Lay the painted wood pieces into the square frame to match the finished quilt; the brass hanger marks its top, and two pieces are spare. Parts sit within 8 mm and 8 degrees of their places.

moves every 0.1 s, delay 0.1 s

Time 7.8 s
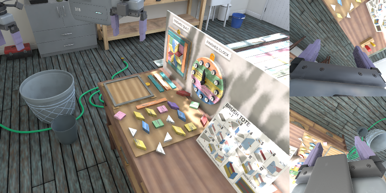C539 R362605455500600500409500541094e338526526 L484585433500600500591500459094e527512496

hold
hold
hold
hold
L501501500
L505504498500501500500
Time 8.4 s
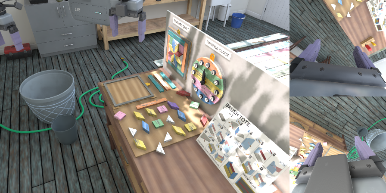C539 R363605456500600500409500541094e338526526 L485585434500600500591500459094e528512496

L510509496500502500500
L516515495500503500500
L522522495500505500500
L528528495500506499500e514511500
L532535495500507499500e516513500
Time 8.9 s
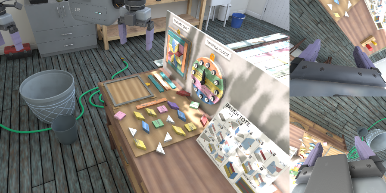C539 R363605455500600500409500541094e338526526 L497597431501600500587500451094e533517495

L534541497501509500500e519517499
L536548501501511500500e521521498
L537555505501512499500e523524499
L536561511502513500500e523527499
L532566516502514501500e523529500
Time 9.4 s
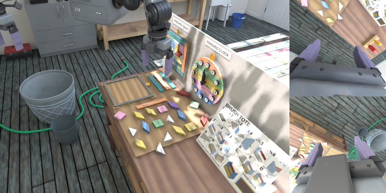C539 R363605455500600500409500541094e338526526 L515623432501600503576502435094e545529494

L527569517501513501500e521529499
L521570518499512502500e517528499
L516571521498510502500e516528500
L512570527497509503500e515528501
L508568532497509503500
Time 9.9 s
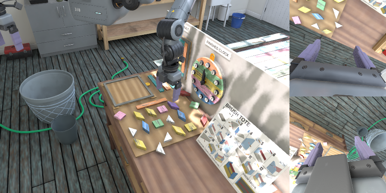C539 R363605455500600500409500541094e338526526 L526663444497600502559504419094e555545494

L505565538497508502500
L501561543497507502500e511528503
L499556546497506502500e511529505
L497550549498505502500e508528503
L496543551499504501500e507526504
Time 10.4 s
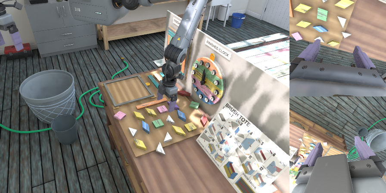C539 R363605456500600500409500541094e338526526 L526695468493600498548502412094e561562495

L495537553499504500500e506524504
L495532552499503499500e504525503
L496526550500502498500e503524503
L496520547500502498500e503520504
L497515543500502498500
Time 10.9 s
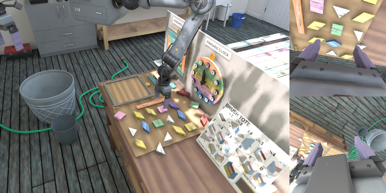C539 R363605455500600500409500541094e338526526 L524713498495600498542500409094e563575497

L497512539501502497500
L498509534
L499506529501501498500
L500503523501501498500
L499502516501500498500
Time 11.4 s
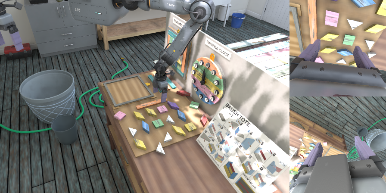C539 R363605455500600500409500541094e338526526 L523716514499600499540500409094e564582498

L499501510501500499500
L500501505
L501500501
hold
hold
L500501501500500500460
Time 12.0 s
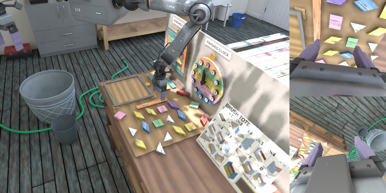C539 R363605455500600500409500541094e338526526 L523717516500600500540500409094e564583498

L498504505500500500460
L496508511500500500460
L492515520
L489522529
L486526534500500500470e494540507
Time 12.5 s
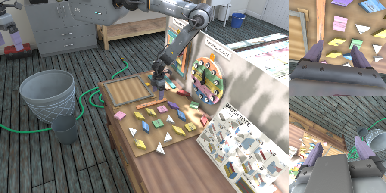C539 R363605455500600500409500541094e338526526 L519725527500600500541500409057e563593501

L486526535e492541509
L488523529e492535509
L491518526
L493512516
L496507510
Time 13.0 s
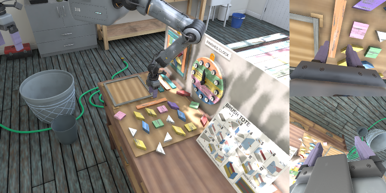C539 R363605456500600500409500541094e338526526 L514735540500600500540500409049e559610505

L499503504
L500501501
hold
hold
L500508500
L500517500
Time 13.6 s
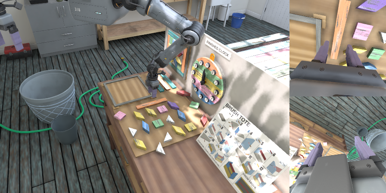C539 R363605455500600500409500541094e338526526 L514736541500600500540500409049e558612506

L498526500
L499532500500501500500
L500531500
L500525500
L500517500
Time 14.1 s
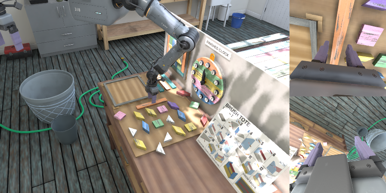C539 R363605456500600500409500541094e338526526 L513751541500600500539500408049e553623509

L500510500
L500505500
hold
hold
L500500500500500500472
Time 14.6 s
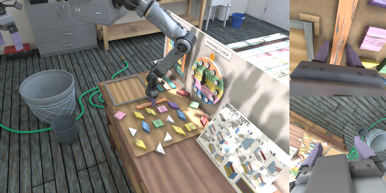C539 R363605455500600500409500541094e338526526 L513755541500600500540500408049e552625510

hold
hold
hold
hold
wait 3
L500494500
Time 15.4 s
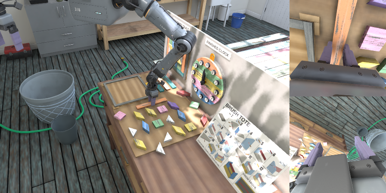C539 R363605455500600500409500541094e338526526 L513755541500600500540500408032e552625510

L500486500
L498476501
L491468505
L474470513e501497498
L457478521
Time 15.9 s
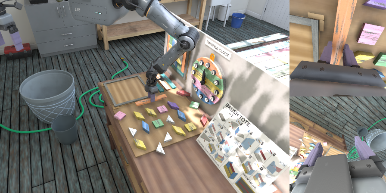C539 R363605455500600500409500541094e338526526 L511744543500600500539500408032e555620508

L447492525
L451504525
L461514519
L473520513
L486519507
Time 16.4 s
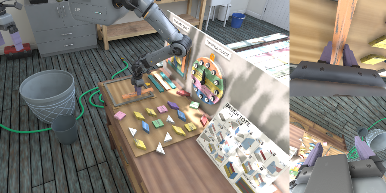C539 R363605455500600500409500541094e338526526 L485745555500600500539500408032e544636516

L494513503
L499507501
hold
hold
hold
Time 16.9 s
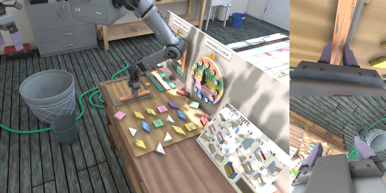C539 R363605455500600500409500541094e338526526 L483749556500600500540500408032e542639518

L501502500
L501505499
L501506500
L500505500
L502505499
L503505498500500500510
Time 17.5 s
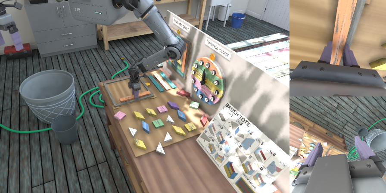C539 R363605456500600500409500541094e338526526 L484752556500600500539500408032e542639518

L503504499500500500507
hold
hold
hold
hold
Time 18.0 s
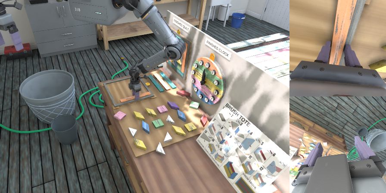C539 R363605455500600500409500541094e338526526 L485753556500600500539500408039e542639518

hold
hold
L499492500e501498495
L500482501500499500510
L507472508500495500500
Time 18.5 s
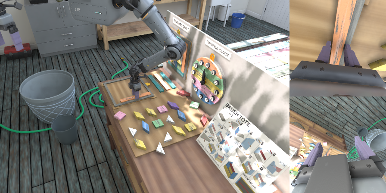C539 R362605455500600500409500541094e338526526 L485748556500600500541500409039e543638517

L516466519500489500500
L523472529500474500500
L527484535500461500500
L530493539500456500500e510493528
L531497539499454500500e508494528
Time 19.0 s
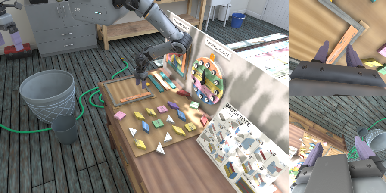C539 R363605456500600500409500541094e338526526 L497737572500600501582500442049e551632526

L531498538499454500500
L531498539500455500500
L530499539500455500500
L529499538500457500500
L527498534500469500500e502494521
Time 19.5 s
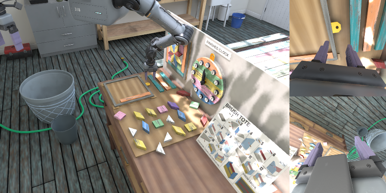C539 R363605456500600500409500541094e338526526 L514736593500600500597500524049e555626543

L523498528500483500500
L516499520500493500500
L511499514
L505500506
L501500502
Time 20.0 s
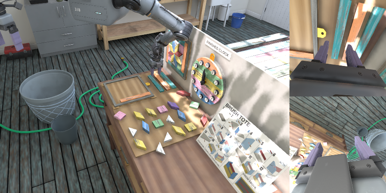C539 R363605455500600500409500541094e338526526 L522736603500600500592500539049e555625549

hold
hold
L500508500
L500517500
L500527499500499500500
L500532500
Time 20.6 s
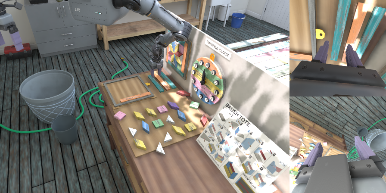C539 R363605455500600500409500541094e338526526 L523741603500600500592500539049e552628550

L500530500
L500524500
L500517500e491509500
L500511500501500499500
L500505500
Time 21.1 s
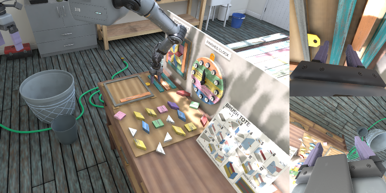C539 R363605455500600500409500541094e338526526 L523754603500600500592500540049e546634553

L500501500500500500500
hold
L500500500500500500472
hold
hold
hold
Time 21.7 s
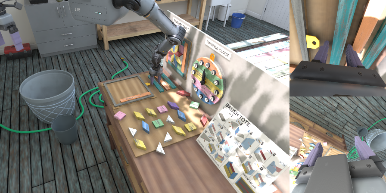C539 R363605455500600500409500541094e338526526 L522755603500600500592500540049e546634553

hold
hold
hold
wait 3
L500494500
L500485500
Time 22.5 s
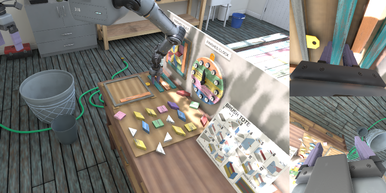C539 R363605455500600500409500541094e338526526 L522755603500600500592500540032e547633552

L496473498
L487466494
L469470485
L451479477e499504489
L439490470e490514492
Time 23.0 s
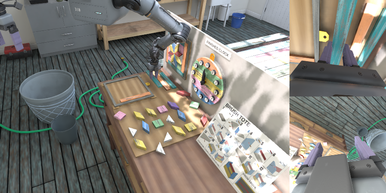C539 R363605456500600500409500541094e338526526 L513740598501600501592499540032e551630547

L436498469e484519496
L434501469e479523499
L434502469e474525500
L435502469e470526500
L435502469e467526500
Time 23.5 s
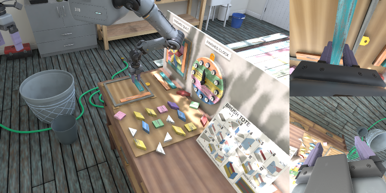C539 R363605455500600500409500541094e338526526 L474739580500600500592499540032e539642547

L438503470e465524499
L443504473e465522499
L454510478
L467515484500500501500
L482516491
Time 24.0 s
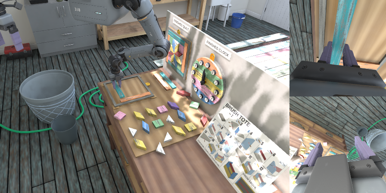C539 R362605455500600500409500541094e338526526 L446744566500600500592500540032e522653548

L493514496
L499508500
L500502501
hold
hold
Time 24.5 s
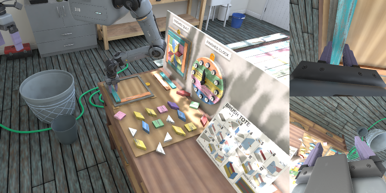C539 R363605455500600500409500541094e338526526 L444748566500600500592500540032e520653550

L500502499
L500504499
L500505500
L500504500
L501503500
L502503500
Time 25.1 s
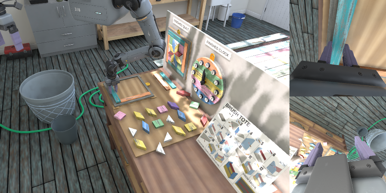C539 R363605455500600500409500541094e338526526 L444750565500600500592500540032e519653551

L502503501
L500504500
L499505499
L499505498500500500510
L499504498500500499507
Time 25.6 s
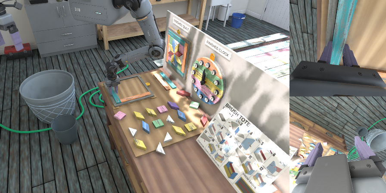C539 R363605455500600500409500541094e338526526 L444752565500600500592500540032e519653551

hold
hold
hold
hold
hold
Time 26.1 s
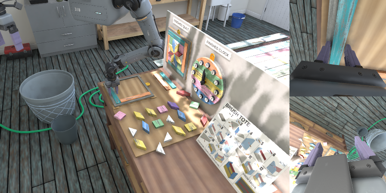C539 R363605455500600500409500541094e338526526 L444753565501600500592499540039e518653552

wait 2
L500493500
L502483501500500500510
L509473504e513497486
L520467509
L537473517
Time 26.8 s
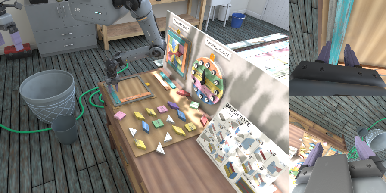C539 R363605455500600500409500541094e338526526 L448742567500600500592500540047e523652546

L552484526
L560492529
L561497529e534476498
L561499529e531476497
L560499529e527476499
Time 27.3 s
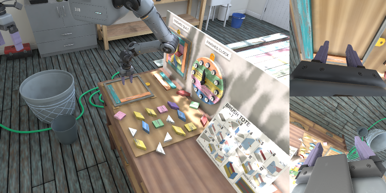C539 R363605455500600500409500541094e338526526 L476737580500600500592500540049e542640545

L560498530e524477500
L560499529e521479501
L560499528e517481502
L559498528e514482504
L555498527e510485505
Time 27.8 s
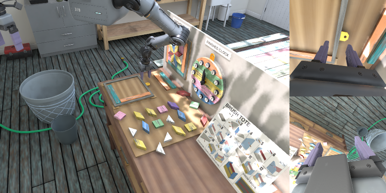C539 R363605455500600500409500541094e338526526 L512736597500600500592500540049e553628546

L550499524e507489507
L541499519500501500500e505492507
L532499516e503495506
L522500511500500500500
L513500507
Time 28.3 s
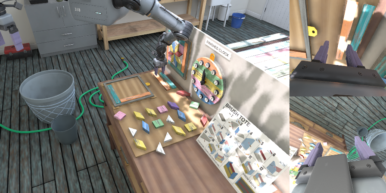C539 R363605455500600500409500541094e338526526 L532736607500600500592500539049e555624549

L506500503
hold
hold
hold
L500508500
L500517500
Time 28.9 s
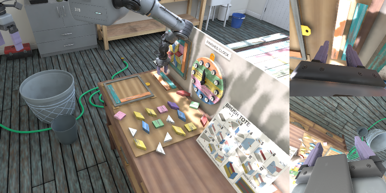C539 R363605455500600500409500541094e338526526 L535736608500600500592500539049e555625550

L499526500
L500532500500499500500
L500530500
L500525500
L500517500
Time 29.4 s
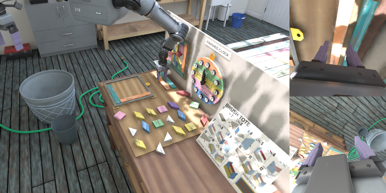C539 R363605455500600500409500541094e338526526 L535751608500600500592500540049e548631555

L500510500
L501505500
hold
hold
L500500500500500500472
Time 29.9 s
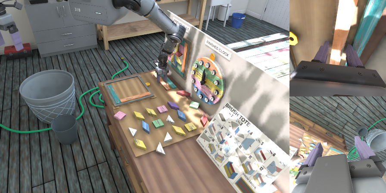C539 R363605455500600500409500541094e338526526 L535755608500600500592500540049e546632556

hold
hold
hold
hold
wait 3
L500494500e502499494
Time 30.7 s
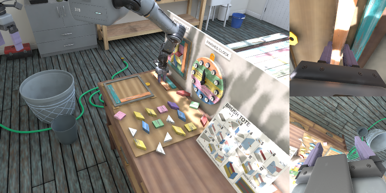C539 R363605455500600500409500541094e338526526 L535755608500600500592500540032e546633556

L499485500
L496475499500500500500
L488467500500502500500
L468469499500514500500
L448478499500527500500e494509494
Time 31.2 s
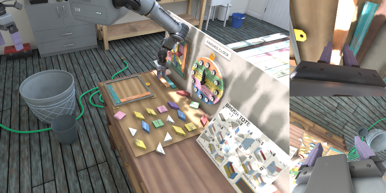C539 R363605455500600500409500541094e338526526 L531743608500600500593499536033e551628551

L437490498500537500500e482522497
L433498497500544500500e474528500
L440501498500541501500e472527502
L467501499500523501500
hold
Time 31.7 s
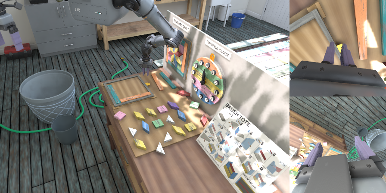C539 R362605455500600500409500541094e338526526 L498739607500600500595501470021e541640551

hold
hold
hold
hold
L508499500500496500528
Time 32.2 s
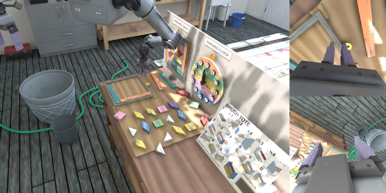C539 R363605455500600500409500541094e338526526 L499739607500600500595500468021e541640551

L519498501500489500500
L535496502500476500500
L544494503500465500500
L546494502500466500500e519479499
L539495502500474500500e514484497
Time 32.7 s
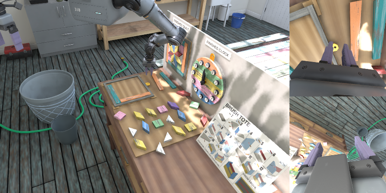C539 R363605456500600500409500541094e338526526 L515737608500600500600500508042e550631551

L527497501500486500500e509490498
L518498501500495500500
L508499500
hold
L500500500
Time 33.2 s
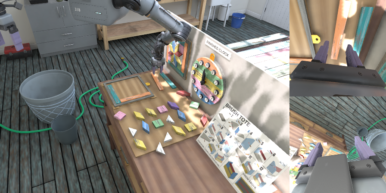C539 R363605455500600500409500541094e338526526 L526736608500600500597500526049e553627550

hold
L500501500
L500508500
L500516500
L499526500500500499500
L499532500
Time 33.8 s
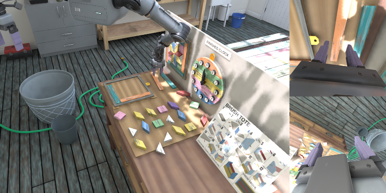C539 R363605455500600500409500541094e338526526 L526745608500600500597500526049e550630552

L499530500
L501524500
L500517500
L500511500e493507500
hold
